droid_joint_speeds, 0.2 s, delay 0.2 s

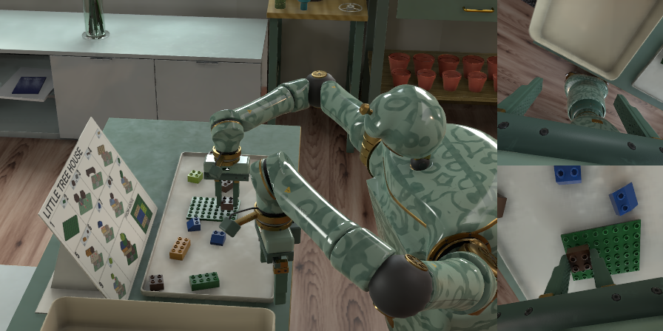R joints 112 81 -100 113 -122 103 -76, 453 -419 839, 0 2 -100, 97 -26 0, 30. L joints 143 39 -99 106 162 -118 107, 462 163 1059, 0 0 -100, 0 -100 0, 110. Torso joints 189. Base. Camera 720 1307 2002, -16 -84 -52, -98 18 1

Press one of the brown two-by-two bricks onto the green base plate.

[0.00, 0.01, 0.00, 0.03, -0.04, -0.01, 0.03, 0.82, 0.00, 0.00, 0.00, 0.00, 0.00, 0.00, 0.00, 0.00, 0.000, 0.000, 0.000, 0.00]
